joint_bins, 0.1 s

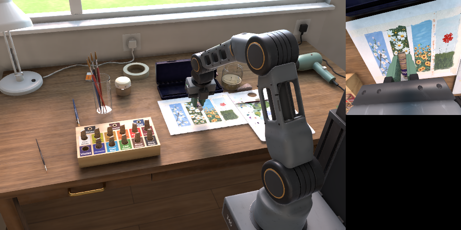R joints 80 25 102 -4 42 13, 139 -487 57, -1 -20 -98, -100 1 1, 17. Torso joints 331. Base. Camera 525 496 794, -23 -76 -61, -96 27 3

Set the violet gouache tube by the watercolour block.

119 120 143 125 122 140 18 128 128 128 128
